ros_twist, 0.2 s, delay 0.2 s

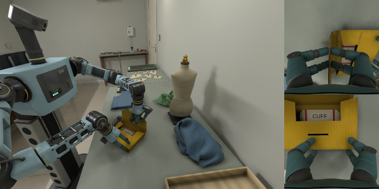R 442 -85 38, 20 36 -91, 88 -47 0, 79, tips 19 -48 131, 19 48 131, -19 48 131, -19 -48 131. L 531 43 69, 0 0 -100, -47 -88 0, 0, tips 19 4 107, 19 -11 107, -19 -9 108, -19 4 107. Base. Camera 676 -551 564, -18 87 -45, 98 17 -6

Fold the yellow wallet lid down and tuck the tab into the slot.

right_twist: {linear: {x: 0.004, y: 0.002, z: 0.000}, angular: {x: 0.02, y: 0.01, z: 0.01}}
right_gripper: {position: 0.081}
right_thumb: {thumb_x: 0.000, thumb_y: 0.000, thumb_z: 0.000}
right_index: {index_x: 0.000, index_y: 0.000, index_z: 0.000}
right_middle: {middle_x: 0.000, middle_y: 0.000, middle_z: 0.000}
right_ring: {ring_x: 0.000, ring_y: 0.000, ring_z: 0.000}
left_twist: {linear: {x: -0.003, y: 0.000, z: 0.085}, angular: {x: 0.00, y: 0.01, z: -0.11}}
left_gripper: {position: 0.000}
left_thumb: {thumb_x: 0.000, thumb_y: 0.010, thumb_z: 0.013}
left_index: {index_x: 0.000, index_y: 0.003, index_z: -0.005}
left_middle: {middle_x: 0.000, middle_y: -0.016, middle_z: 0.012}
left_ring: {ring_x: 0.000, ring_y: 0.008, ring_z: 0.010}
cmd_vel: {linear: {x: 0.000, y: 0.000}, angular: {z: 0.00}}
